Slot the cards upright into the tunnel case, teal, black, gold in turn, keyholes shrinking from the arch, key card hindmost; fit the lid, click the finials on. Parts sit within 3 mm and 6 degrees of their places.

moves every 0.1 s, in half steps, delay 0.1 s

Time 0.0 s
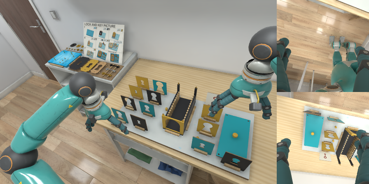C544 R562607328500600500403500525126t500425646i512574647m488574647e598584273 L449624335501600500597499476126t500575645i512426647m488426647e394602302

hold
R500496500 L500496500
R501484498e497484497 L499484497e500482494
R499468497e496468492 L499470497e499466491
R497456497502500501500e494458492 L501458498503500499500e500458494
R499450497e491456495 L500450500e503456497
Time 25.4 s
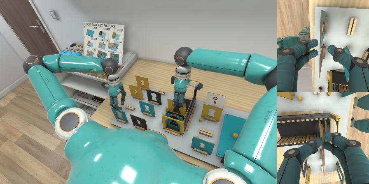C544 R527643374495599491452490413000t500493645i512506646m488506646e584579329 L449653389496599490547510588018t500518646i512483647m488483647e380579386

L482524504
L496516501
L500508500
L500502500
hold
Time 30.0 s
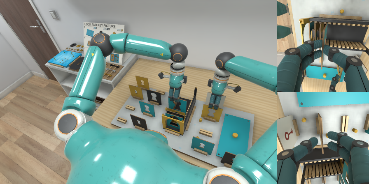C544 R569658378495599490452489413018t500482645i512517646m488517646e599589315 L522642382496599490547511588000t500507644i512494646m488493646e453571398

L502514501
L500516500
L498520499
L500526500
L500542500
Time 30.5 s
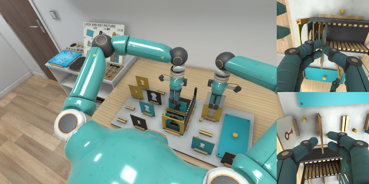C544 R569658378495599490452489413018t500482645i512517646m488517646e599589315 L522646382496599490547511588000t500507644i512494646m488493646e453573399

L500556500
L498550499
L500534500t500481489i500517492m500516492
L500516500t500493497i500506498m500506498
L500506500t500501500i500499500m500499500
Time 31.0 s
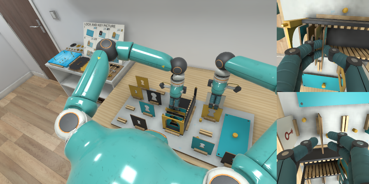C544 R569658378496599490452489413018t500482645i512517646m488517646e599589315 L522659382496599490546511588000t500508644i512493646m488493646e455579400

Lt500502500i500498500m500498500
Lt500502500i500497500m500497500
Lt500501499
hold
hold
L500498500t500503500i500493500m500493500
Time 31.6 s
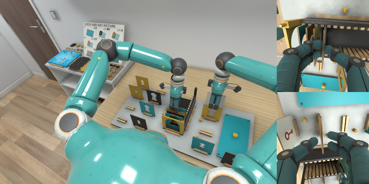C544 R569658378495599490452489413018t500482645i512517646m488517646e599589315 L522659382496599490546511588002t500511644i512492646m488492646e455580401

L500486500t500506501i500489501m500489501
L497472501i500488501m500488501
L488464517t500504501i500493501m500493501
L475464536i500499500m500499500
L457480555i500502500m500502500
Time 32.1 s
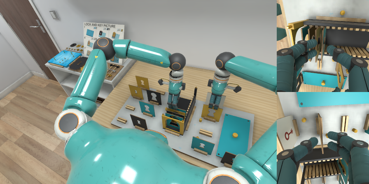C544 R569658378495599490452489413018t500482645i512517646m488517646e599589315 L520653384496599490547511588019t500517645i512481647m488480647e453577400

L446496570
L439504578m500502500
L439504578
L439506578e445504506
L441506577
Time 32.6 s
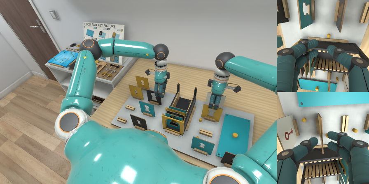C544 R569658378495599490452489413018t500482645i512517646m488517646e599589315 L507652402496599490546511588018t500517645i512483647m488483647e437578404

L448508569
L457516557
L475520536
L489524513
L497516503
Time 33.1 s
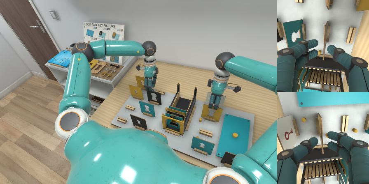C544 R569658378495599490452489413018t500482645i512517646m488517646e599589315 L494656418496599490546511588018t500518646i512483647m488483647e427581405

L499508502
hold
hold
hold
L501510498t500498500i500501500m500501500
L501520498t500493497i500506498m500505498
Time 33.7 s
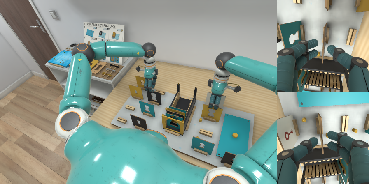C544 R569658378496599490452489413018t500482645i512517646m488517646e599589315 L494658419496599490546511588018t500517646i512483647m488483647e427582406

L500524500t500497499i500502499m500502499
L500520500t500493497i500506498m500506498
L500512500t500501501i500500501m500500501
Lt500496499i500504499m500503499
Lt500504502i500498501m500498501
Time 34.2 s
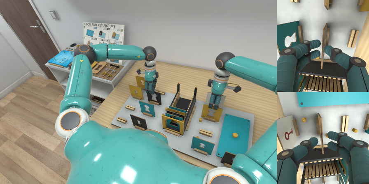C544 R569658378496599490452489413018t500482645i512517646m488517646e599589315 L494662419496599490546511588006t500511644i512488645m488488645e427585406

Lt500497499i500503499m500503499
Lt500501501i500500501m500500501
Lt500498501i500502501m500502501
Li500502501m500502501
Lt500497501i500504501m500503501
Lt500496500i500504500m500504500
Lt500496500i500505500m500505500
Lt500499499i500502499m500503499
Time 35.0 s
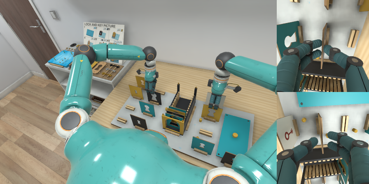C544 R569658378495599490452489413018t500482645i512517646m488517646e599589315 L494662419496599490546511588001t500509646i512491647m488491647e427585406

Lt500488494i500510496m500509496
Lt500478487i500517491m500516491
Lt500472483i500522488m500520489
Lt500474483m500520489
L500492500t500474484
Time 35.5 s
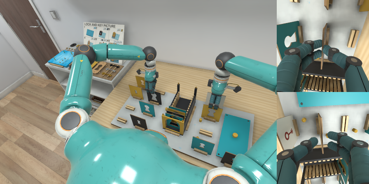C544 R569658378495599490452489413018t500482645i512517646m488517646e599589315 L494663419496599490546511588000t500507644i512493646m488493646e427585406

L500474500
L505446498
L510418491
L523410476
L541422455499500502500e529456485
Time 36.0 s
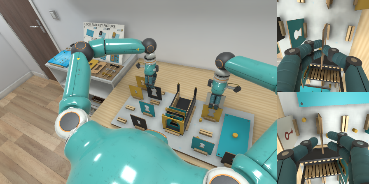C544 R569658378496599490452489413018t500482645i512517646m488517646e599589315 L495649417496599490546510588000t500507644i512493646m488493646e427580405

L559444436
L569468424
L573484419
L573490419
L567496424
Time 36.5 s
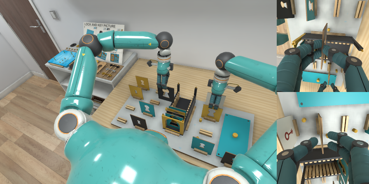C544 R569658378496599490452489413018t500482645i512517646m488517646e599589315 L512638398495599490547511588000t500507644i512493646m488493646e440572401

L559504434
L544516452e545498486
L521526476
L507524492
L501516498
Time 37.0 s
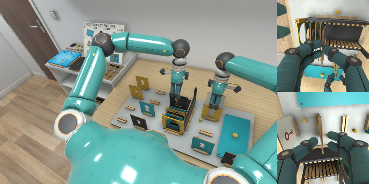C544 R569658378495599490452489413018t500482645i512517646m488517646e599589316 L524641385495599490546511588000t500507644i512493646m488493646e454571398

hold
L500502500
hold
hold
L500504500
L500508500
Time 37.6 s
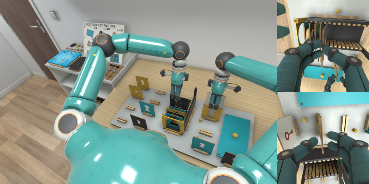C544 R569658378495599490452489413018t500482645i512517646m488517646e599589315 L524643385495599490547511588000t500507644i512493646m488493646e454572398

L500514500
L500516500
L500520500
R500502500t500503500i500497500m500497500 L500526500
R500510500t500505499i500497499m500497499 L500542500
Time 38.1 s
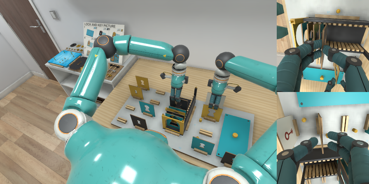C544 R569658378495599490452489413018t500482645i512517646m488517646e599589315 L524647385495599490546511588000t500507644i512493646m488493646e455574399

R500518500t500502500i500498500m500498500 L500556500
R500522500t500505498i500496499m500496499 L502550501
R500522500t500511495i500491497m500491497 L502534501
R501514498t500501500i500499500m500499500 L500516500
Rt500504499i500497499m500497499
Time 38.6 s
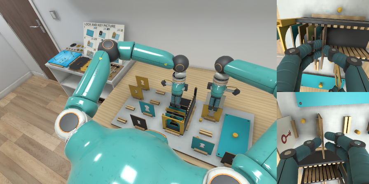C544 R569663378495599490452489413001t500491642i512510644m488510644e599591316 L524659385495599490546511588000t500507644i512493646m488493646e457580400

R500500500502500501500t500493504i500505503m500505503
Rt500498503i500500502m500500502 Lt500481489i500517491m500516492
Rt500500502i500498501m500498501 Lt500493497i500506498m500506498
Rt500504500i500495500m500495500 Lt500501500i500499500m500499500
Rt500505500i500495500m500495500 L501500503t500502500i500498500m500498500
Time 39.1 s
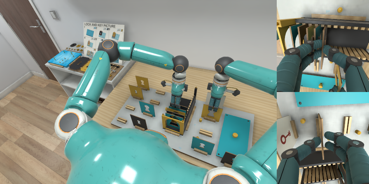C544 R569663378495599491452490413005t500489646i512510647m488510647e599592316 L524659385495599490546511588000t500508645i512493647m488493646e457580400

Rt500505500i500495500m500495500 Lt500502500i500497500m500497500
Rt500505498i500496498m500496498
Rt500515492i500488494m500488494
Rt500524484i500481489m500481489
Rt500526482i500479488m500479488 Lm500499500
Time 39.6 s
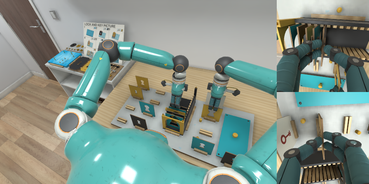C544 R569663378495599491452490413000t500492645i512507646m488507646e599592316 L525659386495599490546511588003t500510645i512490646m488490646e457580400

Rt500526483i500479488m500478488 Li500498500
Ri500479489m500479489 Lt500503500i500495500m500497500
Rt500525484 L499498497t500506500i500491500m500494500
R500496500 L499494497t500507500i500490500m500493500
R500484500 L498480499i500490501m500493501
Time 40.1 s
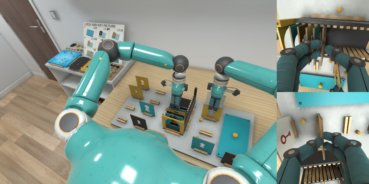C544 R569663378495599491452490413000t500493644i512507646m488507646e599592316 L525658386495599490546511588010t500514645i512487645m488488646e457580400

R500466500 L491468501i500492501m500494501
R496438501 L467466510i500499501m500499501
R484416503e486456504 L440474519i500503500
R461416510 L414488527i500504500
R435428515 L400500531
